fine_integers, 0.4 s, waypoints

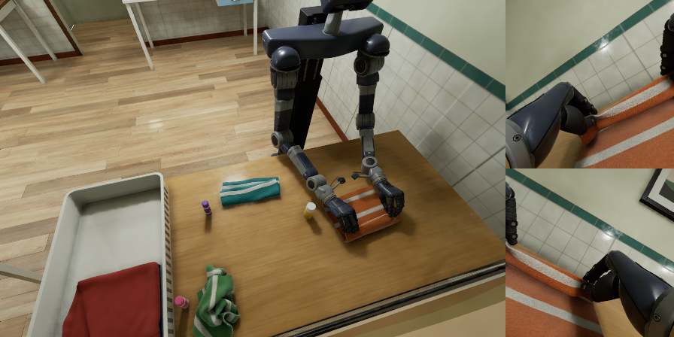R 699 -96 853, 77 24 -59, 60 5 80, 3, tips 19 37 124, 21 54 127, 4 56 127, -13 48 122, -28 49 109. L 683 85 853, 80 -10 -59, -60 -5 -80, 0, tips 12 -36 124, 21 -50 126, 1 -52 128, -13 -48 122, -27 -49 109. Base. Camera 931 -574 1733, -58 15 -80, 26 97 -1
69852,-9573,85259,15698,18674,10353,299,1910,3708,12421,2129,5418,12675,367,5597,12651,-1312,4797,12162,-2766,4918,10899,68315,8499,85317,-16898,16934,-9605,0,1210,-3641,12364,2136,-4993,12552,69,-5246,12834,-1285,-4783,12204,-2718,-4850,10931,0,0,0

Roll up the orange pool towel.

68527,-9536,84415,15710,18849,10273,0,1904,6725,10957,1886,3070,11621,453,4538,12104,-1264,4768,12171,-2759,4907,10894,67047,8584,84494,-17021,17002,-9563,0,1885,-6673,10997,1882,-3051,11606,542,-3760,12029,-1259,-4737,12164,-2710,-4926,10929,-2,2,1
